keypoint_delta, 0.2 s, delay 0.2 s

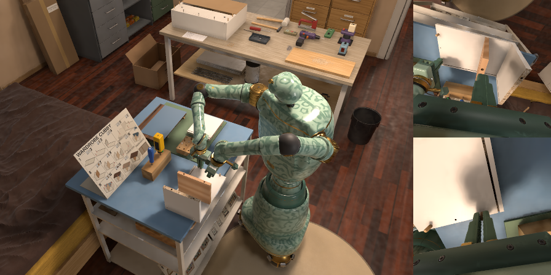R -35 1521 1368, -1 100 -1, -88 0 48, 6. L 13 1324 1133, -28 95 14, -45 0 -90, 0. Base. Camera 1562, 0 69 72, 100 0 0

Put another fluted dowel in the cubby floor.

R501519499494499505504499499 L500500500 B500500500
